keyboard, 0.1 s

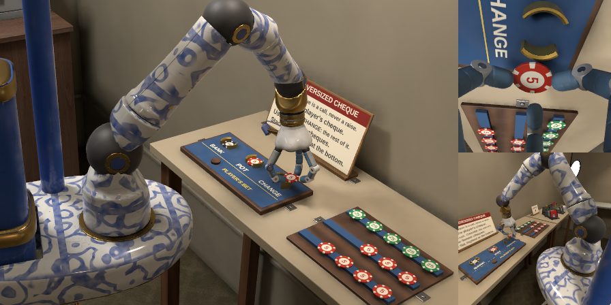R 211 867 1371, 14 98 -15, 97 -10 24, 39, tips 0 -31 133, 23 14 132, -22 13 132. Base. Camera 912, 3 50 86, 100 -5 0

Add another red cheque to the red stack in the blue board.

> a14 f1 w20 e1 x2
